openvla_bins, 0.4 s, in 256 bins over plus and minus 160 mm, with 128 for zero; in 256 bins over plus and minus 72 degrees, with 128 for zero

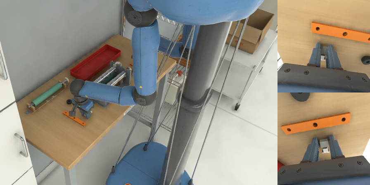R -9 -128 1834, -21 83 53, 83 43 -35, 30. L -265 111 1544, 3 60 80, -83 -43 35, 19. Base. Camera 1992, 9 -73 -68

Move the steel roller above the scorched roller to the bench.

128 128 128 128 128 128 91 128 128 128 128 128 128 91 128 128 128
